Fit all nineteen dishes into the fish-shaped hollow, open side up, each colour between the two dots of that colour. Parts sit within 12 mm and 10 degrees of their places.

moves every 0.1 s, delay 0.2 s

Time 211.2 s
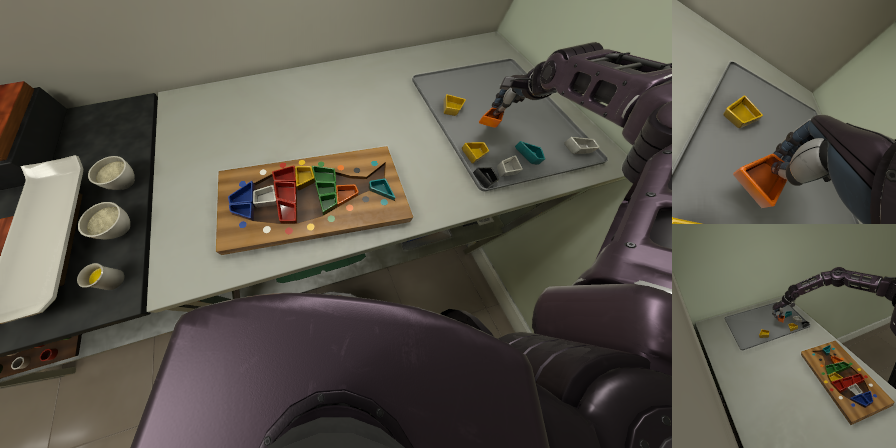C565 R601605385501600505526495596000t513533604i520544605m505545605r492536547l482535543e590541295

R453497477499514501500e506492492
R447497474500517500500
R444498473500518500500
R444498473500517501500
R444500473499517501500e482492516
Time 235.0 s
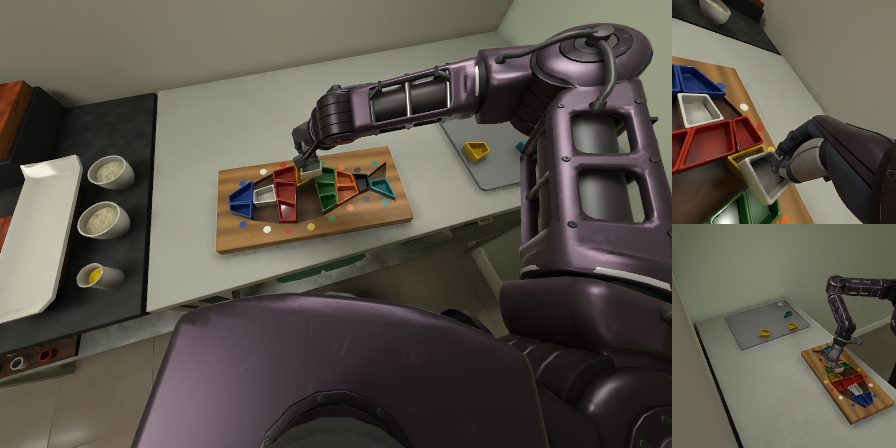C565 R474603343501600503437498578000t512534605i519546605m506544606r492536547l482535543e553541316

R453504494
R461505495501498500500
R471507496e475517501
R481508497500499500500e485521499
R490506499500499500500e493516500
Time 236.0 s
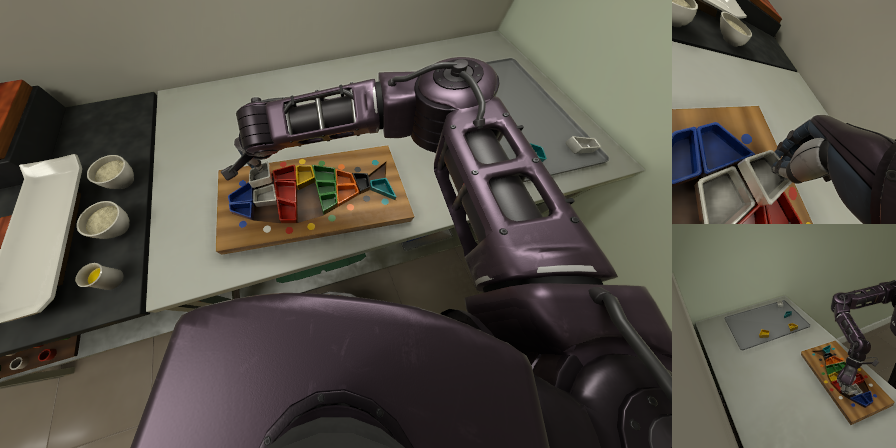C565 R450607340501600503434499575000t512534605i519546605m506544606r492536547l482535543e531550318

hold
R500500499
R501500499
Rt498514494i500495498m499491495
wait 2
R497502502
R496504504501500501500e499512499
R497507504e498515499
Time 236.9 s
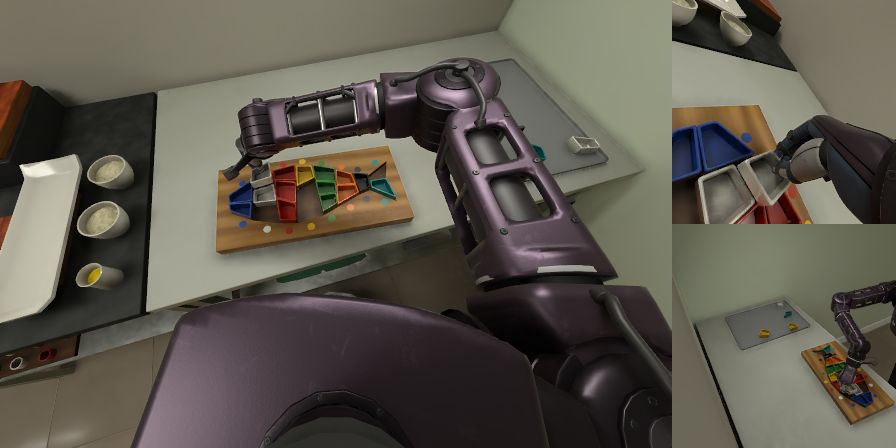C565 R450607340501600503434499575000t512534604i520546605m506544605r492536547l482535543e532550318

R499510501e501517498
R499509499e501515498
R500506499e500511499
R501503498e502510499
R501500496e503509499
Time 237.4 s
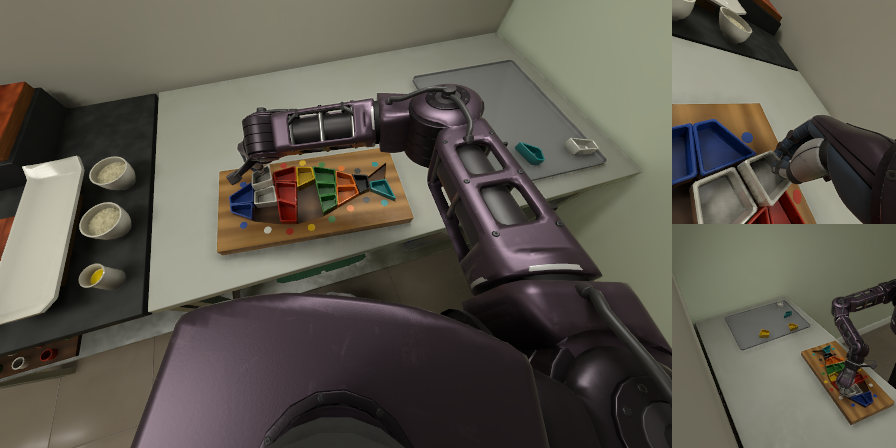C565 R449612342500600504434497575000t512534604i520546605m506544605r492536547l482535543e532559317

R501499495e502508499
R501500496e503510498
R500499498t500514495i499496499e502509498
Re502509498
R500503499
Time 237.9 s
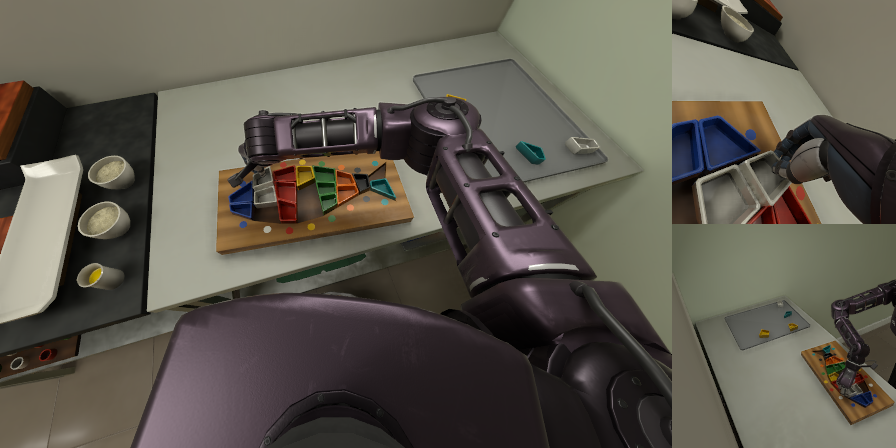C565 R450612341500600504434497575000t512534604i520546605m506544605r492536547l482535543e533563316

R500507499
R500509499
R499508499e500511497
R499505499e500512497
R500504499e500511497
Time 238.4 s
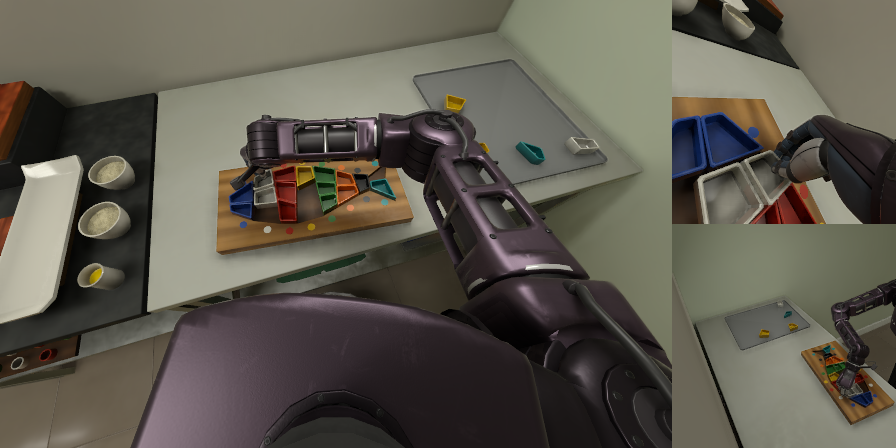C565 R450615341500600504434498575000t513534605i520546605m506544605r492536547l482535543e533567316

hold
R500501500
hold
hold
Rt500507497i499498499m499495497
Rt500501500i500501500m500499500
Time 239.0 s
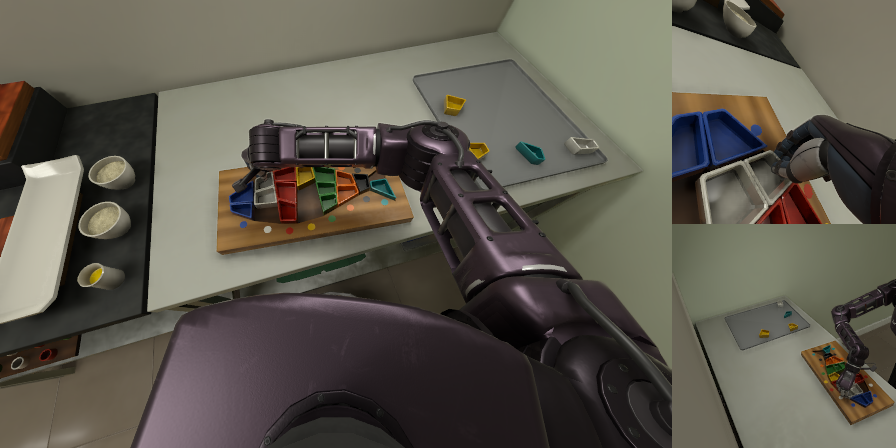C565 R450616341500600504434497575000t513534605i520546605m506544605r492536547l482535543e533570315

Rt500498500i500502500m500502500
Rt500496500i500505500m500505500
Rt499493499i500508500m500510500r500500501l500500501
Ri500509500m500510500r500500503l500500503
R499501499t500496500i500508501m499508500r500499504l500499503
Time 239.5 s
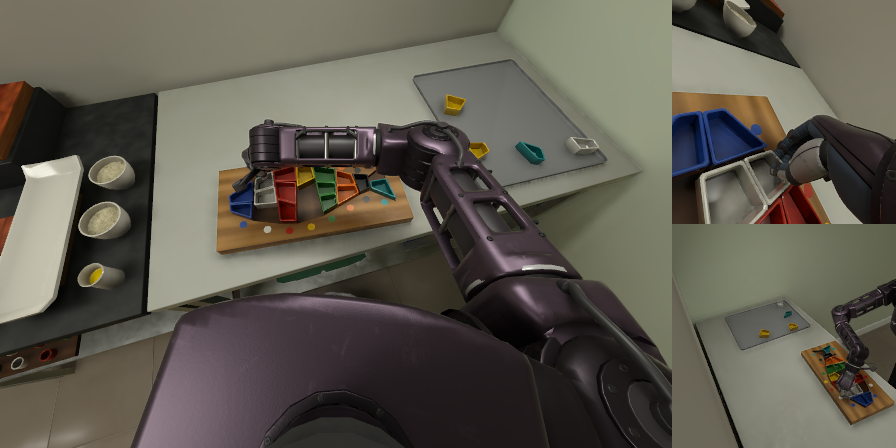C565 R450616341500600504434497575007t513529605i520550605m506548605r492536547l482535543e533570315

Rt500499500i500506501m499504500r500498506l501498505
R499496499m499499500l501498503
R499488499m500497500r500499503l501499502
R503483500i500499500l500500501
R509482501500502499500i500495500r500500501l500500502
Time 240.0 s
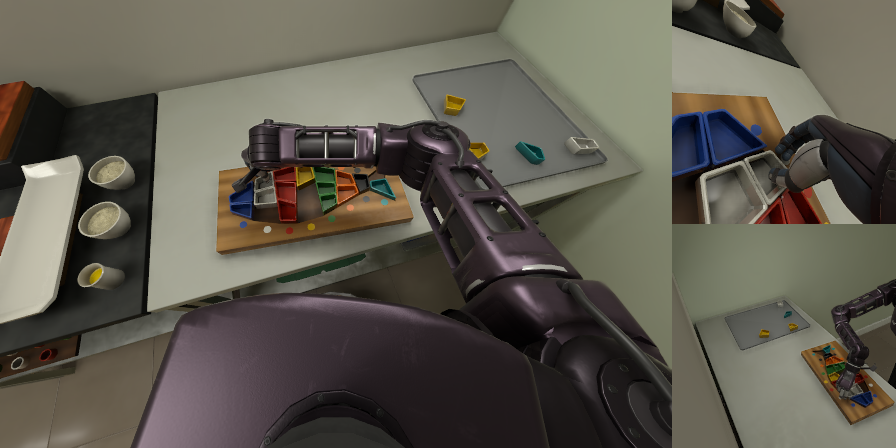C565 R450614340500600504434497575018t512526604i520558605m505554605r492534554l482533548e533569315

R519484504501504499500
R530487506502505499500e525490502
R541490508502506498500e535481502
R550493509501507498500e541479500
R554496510501508498500
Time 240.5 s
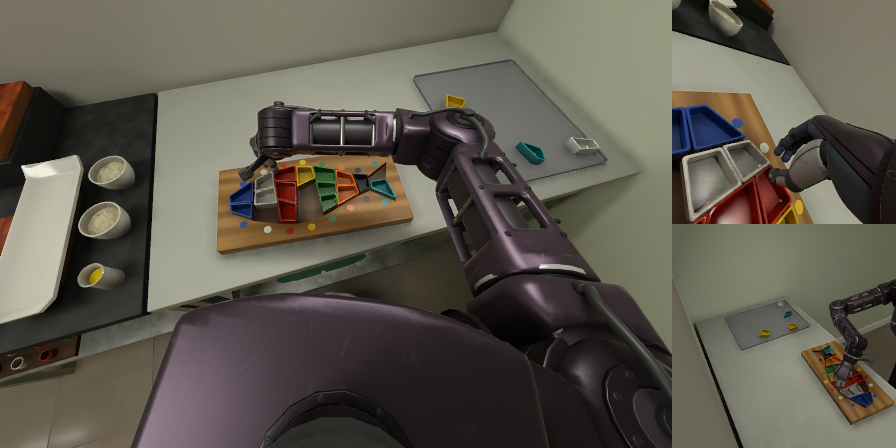C565 R462607343502600506439497579015t512526604i520553605m506553605r492534555l482533550e543563316

R556499510501508498500
R557499511502508497500
R556500511502508497500
R555500511502508497500e540493484
R554500511501508497500
